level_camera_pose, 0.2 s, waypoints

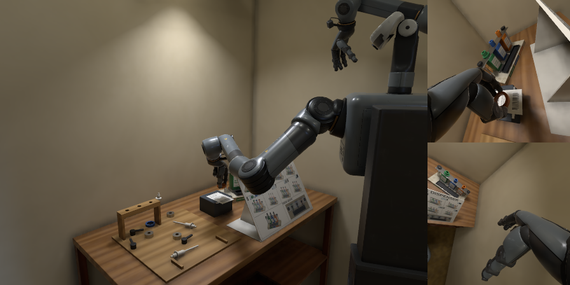R 540 -38 1250, 36 92 -18, -11 23 97, 96, tips 17 -13 122, 29 106 123, 6 107 125, -18 107 121. L 32 489 1282, 0 100 -3, -28 -3 -96, 34, tips 17 -23 123, 26 -74 124, 6 -73 124, -14 -42 57. Base. Camera 653, 0 23 97, 100 1 0
R635490563536592482489523597096t500500500i500500500m500500500r500500500 L508622571500600497472497404034t500500500i500500500m500500500r500500500 B500500500

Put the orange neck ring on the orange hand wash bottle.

R635491563 L516620581500600497469498405019t501490498i499506499m500504499r500501501
